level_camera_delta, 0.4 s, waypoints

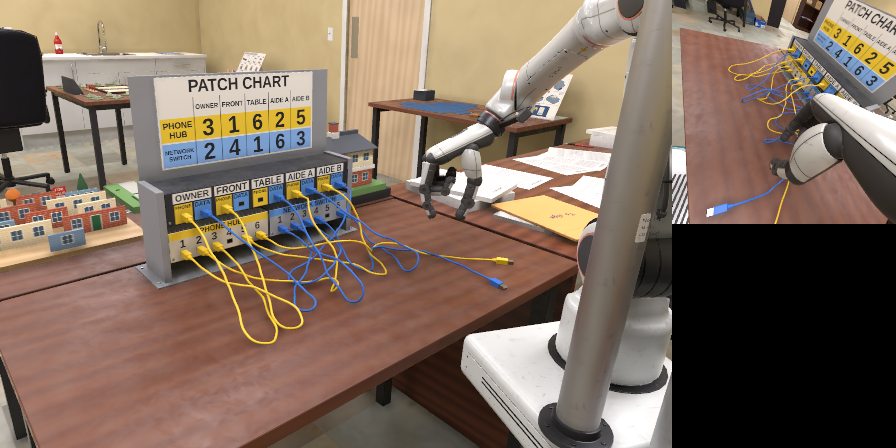R 246 363 1052, -3 98 -20, -100 -1 9, 22, tips 21 36 176, 22 97 178, 9 62 105, -14 57 94, -30 55 85. Base. Camera 508, 1 36 93, 100 -2 0

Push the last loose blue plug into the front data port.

R561547469501448498499t500500500i500500500m500500499r500500500l500500500 B500500500
